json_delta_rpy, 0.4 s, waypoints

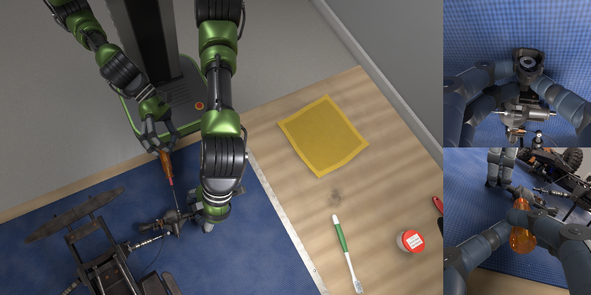R 578 -146 52, 98 -15 -11, -6 -81 59, 1, tips 0 -10 144, 12 -1 143, -12 17 145. L 744 -137 28, -15 -28 -95, 98 -14 -12, 9, tips 0 20 144, 12 -9 145, -12 -4 145. Camera 847 -165 722, -30 21 -93, 44 90 6

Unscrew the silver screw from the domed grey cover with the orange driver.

{"right": {"position": {"x": 1.0, "y": -3.3, "z": 4.3}, "rotation": {"roll": 40.8, "pitch": -4.6, "yaw": -6.3}, "grip": 0.00, "thumb": {"thumb_x": 0.0, "thumb_y": 27.8, "thumb_z": -16.8}, "index": {"index_x": 0.0, "index_y": -3.4, "index_z": -1.8}, "middle": {"middle_x": 0.0, "middle_y": -41.0, "middle_z": -26.9}}, "left": {"position": {"x": -0.1, "y": -0.1, "z": -0.9}, "rotation": {"roll": 0.1, "pitch": 0.1, "yaw": -0.1}, "grip": 0.00, "thumb": {"thumb_x": 0.0, "thumb_y": -33.2, "thumb_z": -17.2}, "index": {"index_x": 0.0, "index_y": 34.9, "index_z": -25.9}, "middle": {"middle_x": 0.0, "middle_y": 21.5, "middle_z": -12.6}}}
